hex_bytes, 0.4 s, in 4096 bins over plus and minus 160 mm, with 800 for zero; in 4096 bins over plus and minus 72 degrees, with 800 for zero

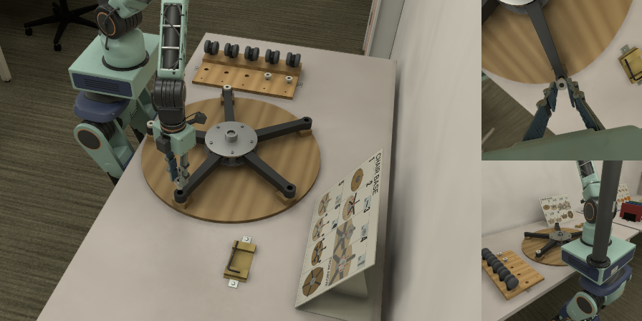R -155 1000 958, 0 100 0, 79 0 -61, 24. Base. Camera 1116, 1 70 71, 100 -1 0

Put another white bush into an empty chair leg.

7FE8018D4800800800EA4800800800
